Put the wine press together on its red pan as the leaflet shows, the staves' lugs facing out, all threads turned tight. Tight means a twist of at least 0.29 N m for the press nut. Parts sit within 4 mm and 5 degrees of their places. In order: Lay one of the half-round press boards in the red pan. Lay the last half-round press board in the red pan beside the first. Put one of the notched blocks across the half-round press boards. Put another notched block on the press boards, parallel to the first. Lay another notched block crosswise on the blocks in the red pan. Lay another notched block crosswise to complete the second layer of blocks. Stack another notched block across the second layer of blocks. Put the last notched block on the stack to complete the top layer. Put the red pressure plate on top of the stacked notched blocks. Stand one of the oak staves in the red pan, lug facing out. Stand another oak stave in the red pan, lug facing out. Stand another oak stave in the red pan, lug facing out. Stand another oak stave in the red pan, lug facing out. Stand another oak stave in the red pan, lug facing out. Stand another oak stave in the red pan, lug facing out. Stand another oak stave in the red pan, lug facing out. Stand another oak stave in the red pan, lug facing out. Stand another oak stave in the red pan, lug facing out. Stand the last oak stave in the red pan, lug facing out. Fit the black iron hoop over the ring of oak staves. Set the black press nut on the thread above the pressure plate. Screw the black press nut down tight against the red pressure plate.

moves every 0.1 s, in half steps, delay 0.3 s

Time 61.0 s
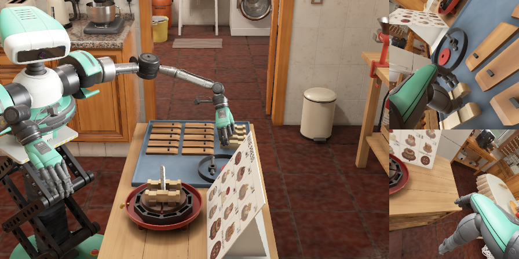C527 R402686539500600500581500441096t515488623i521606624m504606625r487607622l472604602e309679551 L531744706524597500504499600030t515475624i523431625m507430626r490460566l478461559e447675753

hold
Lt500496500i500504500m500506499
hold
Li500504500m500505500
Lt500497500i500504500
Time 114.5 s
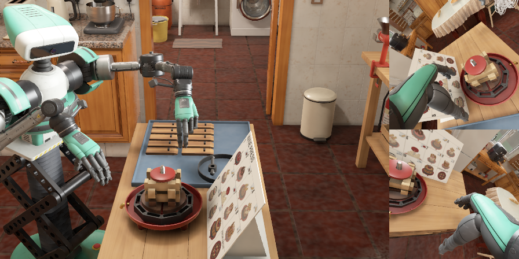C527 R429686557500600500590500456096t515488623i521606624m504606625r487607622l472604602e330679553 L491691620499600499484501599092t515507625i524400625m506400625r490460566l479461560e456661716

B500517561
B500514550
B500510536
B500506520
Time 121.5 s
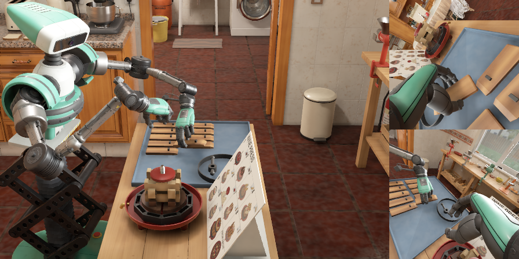C527 R468681628499594535582481553032t515523624i524569625m506570625r490540566l479539560e385689572 L487735690519597488533505594039t515481624i524427626m506427625r490460559l479460553e435686779

R509504548520456507500t500499500 L459466494463560476500t501488498
R509504551518458508500 L461466493460560479500r500498499
R509504551519458509500 L463468492459560485500t501489498
R507504552518458510500 L462466490456560489500
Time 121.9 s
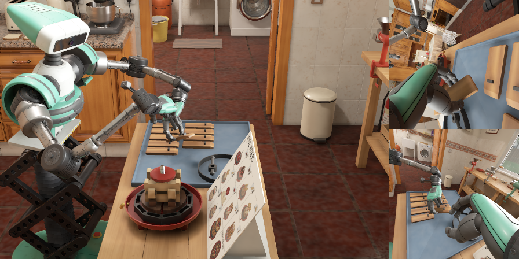C527 R468681638484587546562473573030t515524625i524569625m506569625r490540566l479539560e396693581 L479727687530586458571510570039t515481625i524427626m507427625r490459557l478459552e430688785

R506506554516460511500 L465466488455560494500e513522462
R506508557512464512500 L466466485455558498500t501487498
R502510555508474509500 L466462481459554501500t501486497i500508498
R499510549505484504500 L463458476465546504500t501485497m499506498
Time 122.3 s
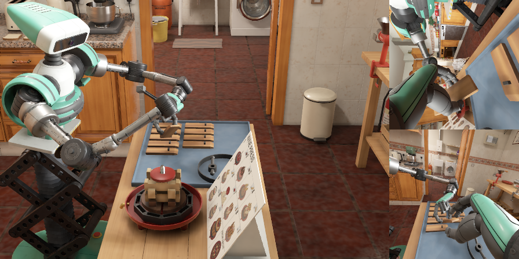C527 R469681649463579549540466585031t515524624i524569625m506569625r490540566l479539560e408693592 L470719684515565425594513531040t515482624i524427626m507427625r490457556l478458551e429694783

R495510535504492502500 L470458473479532503500
R494508522 L481464476489516502500t501484497
R496506509500498500500 L492478486t501483497i499509498m500507498
R498502504 L497492495498502501500t501482497
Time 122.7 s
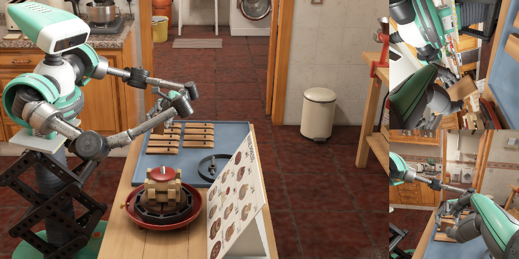C527 R469683660449573545525462589031t515524624i524569625m506569625r490540566l479539560e415692603 L462710680484540410598516490039t515481624i524427626m506427625r490457556l478458551e433698772

R498500501500500500500
hold
hold
L498500501
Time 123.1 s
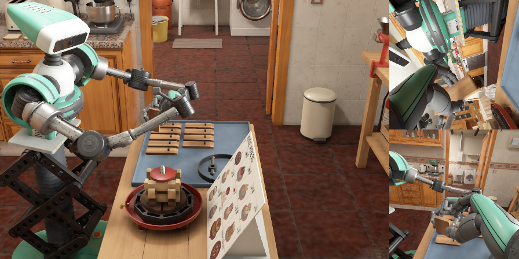C527 R468685663447573544523462590031t515524624i524569625m506569625r490540566l479539560e416693605 L459705676477535409597516482039t515481624i524427625m506427625r490457556l478458551e435698768

R494506506502500499500t500506500i500495500m500495500 Lt501484497
R484518516504502500500 Lm500506498
R480524521504502500500t500505500i500495500m500495500e480528489 Lt501485497
R482520517t500505500i500495500m500495500 Li499508499
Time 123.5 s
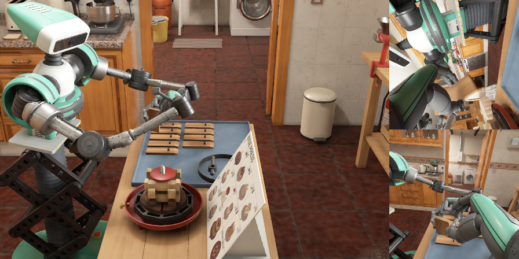C527 R468685663447572545523462589031t515524624i524569625m506569625r490540566l479539560e416693605 L459705676477535409597516481039t515481624i524427625m506427625r490457556l478458551e435698768

R489512509t500504500i500495500m500495500
Rt500505500i500495500m500495500
R500502500t500505500i500495500m500495500
Rt500505500i500496500m500496500
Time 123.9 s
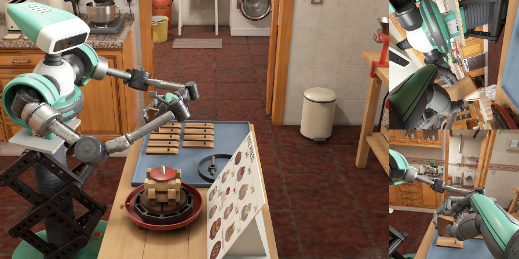C527 R465688666448571547524459588018t515530625i524563625m506563625r490540566l479539560e413698603 L459705676477535409597516481039t515481624i524427625m507427625r490457556l478458551e435698768

Rt501511496i499495498m500495498r500500499l500500499
Rt502522491i498490496m499491495r500500497l500500497
Rt502523490i498490495m499490494
Rt502521492i498489496r500500497l501500497
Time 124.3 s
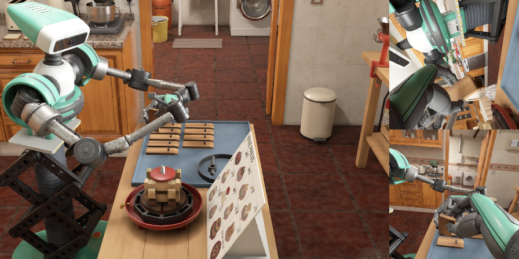C527 R464689666448571547524459588009t515534625i524558626m506558626r490540566l479539560e412698603 L459706676477535409597516481039t515481624i524427626m507427625r490457556l478458551e435698768

Rr500500497
Rt502522491i497488496m500489495l501501498 Lt501492499i499504499m500503499
Rr500500497l500500498 Lt500501500i500501500m500501500
Rt502521492l500500498 L501498502i500499500m500499500
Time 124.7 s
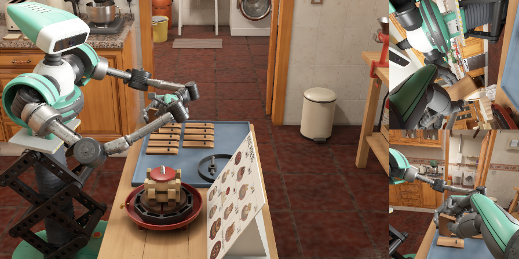C527 R464689666448571547524459588007t515536624i524558625m506558625r490540563l479539557e412698603 L459706676477535409597516481039t515481624i524427626m507427625r490457556l478458551e435698768

Ri498489496m499490496r500501497l500500498 Lt500501500i500498500m500498500
Rt502520493l500501498 L503496510t500501500i500497500m500497500
L506490522t500502500i500497500m500497500
R504498495t502518493i498490496m500491495r500501498l500501498 L516490535504496500500t500504500i500495500m500496500r500500503l500502502e497486523
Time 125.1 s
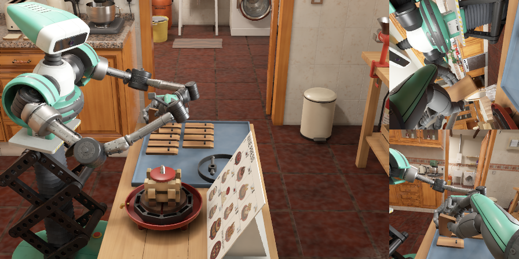C527 R464689666448571547524459588007t515536624i523557625m506558625r490540559l479540554e412698603 L459706677477535409597516481042t515484625i524426626m507426625r490457556l478458551e435698768

R516496484500502500500t502517494i498491497m500492496 L529494538509488499500t500502500r500501504l501502503e497480527
R533494462499508498500r499501499l500501499 L540500537517476497500i499498500r500502507l501502506
R551498437496520500500t501516494r499502499 L544510532526464497500
R560502421493536500500i499491497m499493497 L540518525536454498500r499499503
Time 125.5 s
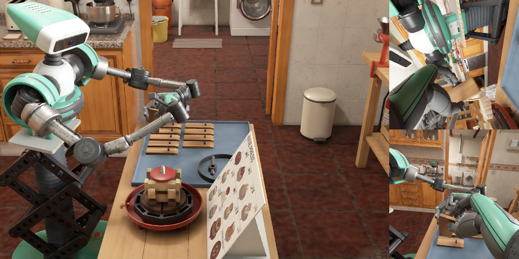C527 R465690666448571547524459588007t515536624i524557625m506557625r490541557l478541552e412698603 L461704681478536409597516483048t515485625i524422626m507422625r490457557l478459552e435696771

R559504410488554500500 L534524519540448502500r500500502l500500502
R553506404485566502500 L528530516541446504500r500500502l500500502
R544508405486572504500 L521536516542444508500e481474546
R539510408486572504500 L513542514539444512500r500501501e482474541
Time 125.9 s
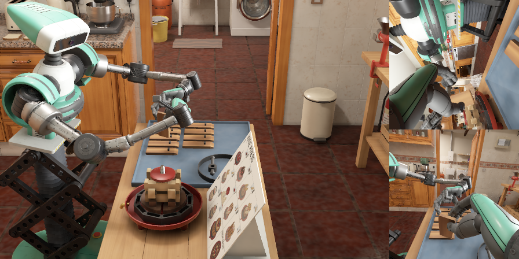C527 R475689655455573552536462585007t515535624i523557626m506557625r490543556l478542551e413694601 L470707688499552414598515508051t515486625i523420626m507421625r490459563l479461557e432692779

R532510407485572506500 L506544510537444516500r500501501
R529510407488572507500 L498546508535444521500
R523510405489572509500e436488447 L488548507533444525500
R519512406490572511500 L481548504531444528500
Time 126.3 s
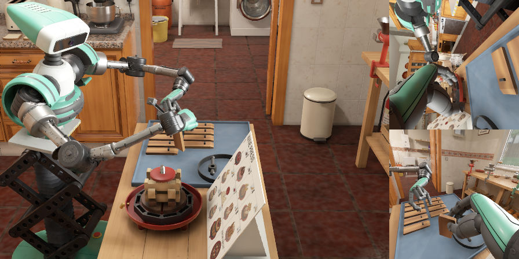C527 R486691637481578560573471562007t515535624i524557626m506558625r490543556l478542551e403695588 L476715692525575439586512550051t515486625i523420626m507421625r490459565l479461559e428688788

R516512405491572512500 L477546504529444529500
R512514405494570513500 L471544503526446533500
R507514405494570513500 L470540504521446536500
R501518402496570514500 L464540502516448535500e497494506
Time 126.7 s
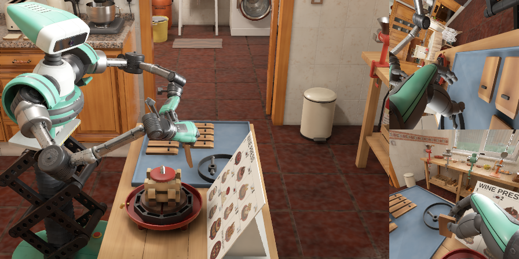C527 R493694617505582557596480520007t515535624i524557626m506558625r490543556l478542551e390693577 L475726694528591470557509582051t515486625i523420626m507421625r490460566l479461559e426685791

R496520398499570514500 L456544505512452532500
R487522399500562512500 L456540505510464524500
R480524403499546510500 L465534504505480516500
R478524418500528507500 L476524502501492506500
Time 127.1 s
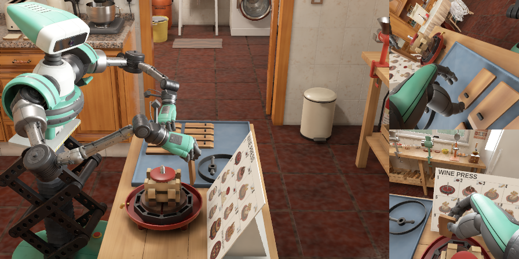C527 R496697597524586546595489471007t515535624i524557626m506558625r490543556l478542551e382689571 L468735696511599493521504598051t515486625i523420626m507421625r490460566l479461559e426684792

R479524445500514504500
R487516473
R494506490
R499500498
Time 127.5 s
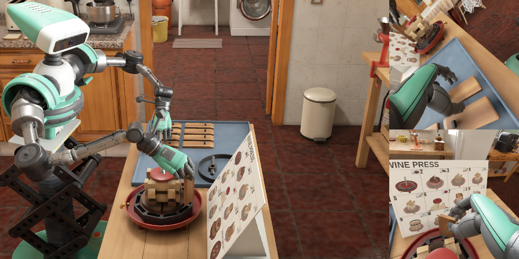C527 R494702577532587537580496441007t515535624i524557626m506558625r490543556l478542551e377687569 L460743696500600498503502600051t515486625i523420626m507421625r490460566l479461559e424685794

hold
hold
hold
hold
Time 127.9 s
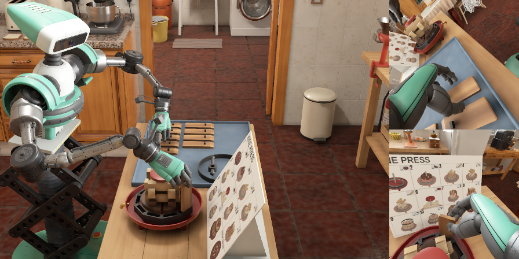C527 R492705573532588536579496439007t515535624i524557626m506558625r490543556l478542551e375687568 L460743696500600498503502600051t515486625i523420626m507421625r490460566l479461559e424685794

R499498503
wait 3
R498498501 L499500498
R497498502499502498500 L496502493501500502500
R495500503 L495502491
R492500502501502497500 L496502493
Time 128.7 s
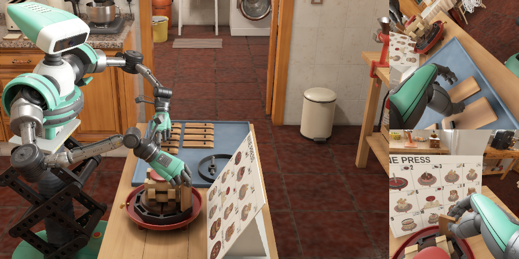C527 R492705573532588536579496439007t515535624i524557626m506558625r490543556l478542551e375687568 L460743696500600498503502600051t515486625i523420626m507421625r490460566l479461559e424685794

R490500503
R489500504501502497500 L499502498
R490500506 L499504498
R492502502500502500500 L498508501
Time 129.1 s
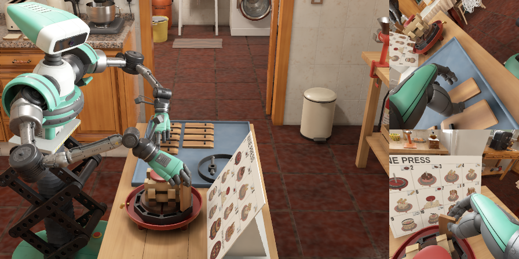C527 R491705574533587536578495438007t515535624i524557626m506558625r490543556l478542551e373687567 L459743695499600499503501600051t515486625i523420626m507421625r490460566l479461559e425685793

R496504500500502500500 L498510501
R498508501 L500510500
R500508500 L500510500
R500508500 L500512500
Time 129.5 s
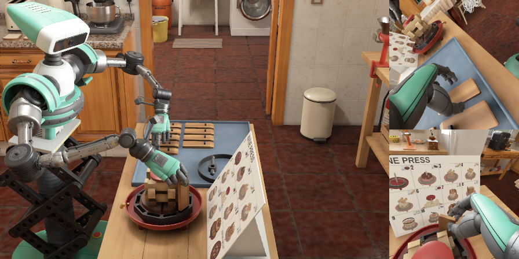C527 R489705574535587535578495437007t515535624i524557626m506558625r490543556l478542551e371686567 L459744695499600499503501600051t515486625i523420626m507421625r490460566l479461559e425686793

R500508500 L499508498
R498510501 L500504496
R500512500 L500500496
R500512500e495496499 L500500496
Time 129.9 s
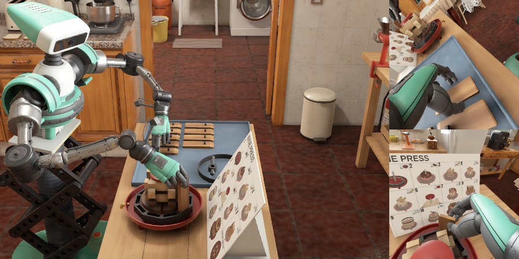C527 R489707574535587535577495437007t515535624i524557626m506558625r490543556l478542551e370687566 L459747695499600499503501600051t515486625i523420626m507421625r490460566l479461559e425687792

R500510500 L501502497
R500508500 L500504500
R498512501 L498506501
R498512501
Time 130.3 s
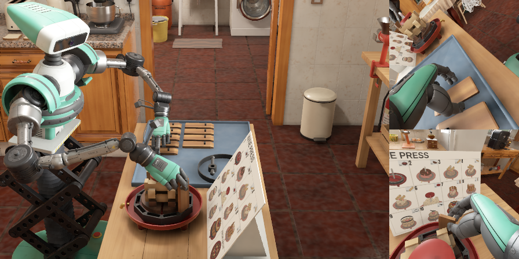C527 R489709574535587535577495437007t515535624i524557626m506558625r490543556l478542551e370687566 L459747694499600499503501600051t515486625i523420626m507421625r490460566l479461559e425687792

R499512498
R499512498t502516495
R500508500 Lt499499500
hold
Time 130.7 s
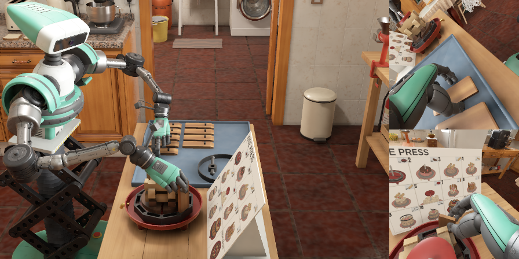C527 R489712574535587535577495437007t515535624i524557626m506558625r490543556l478542551e369687566 L459748694499600499503501600051t515486625i523420626m507421625r490460566l479461559e425687792

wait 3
Rt502515495
L502502499
Rt502514495m500493497
L502502499t500499500
hold
hold
Rt501511497i499493498m500495498 Lt500496500i500504500m499503500
